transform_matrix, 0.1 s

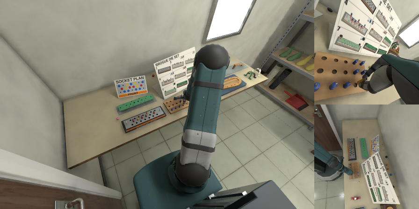R 504 -283 868, 2 -1 -100, 83 -56 3, 1, tips 15 35 124, 16 57 126, 7 44 69. Base. Head -23 52. Camera 10 144 1621, 57 -24 -79, -38 -92 0
matrix: 0.563 0.826 0.022 0.504 0.827 -0.563 -0.013 -0.283 0.001 0.025 -1.000 0.868; gripper: 0.001; thumb: 0.015 0.035 0.124; index: 0.016 0.057 0.126; middle: 0.007 0.044 0.069
base: 0.000 0.000 0.000
head: -0.395 0.907

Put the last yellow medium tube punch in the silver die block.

matrix: 0.529 0.849 0.022 0.504 0.849 -0.528 -0.012 -0.259 0.001 0.025 -1.000 0.909; gripper: 0.000; thumb: 0.016 0.042 0.123; index: 0.017 0.050 0.123; middle: 0.007 0.044 0.067
head: -0.393 0.908
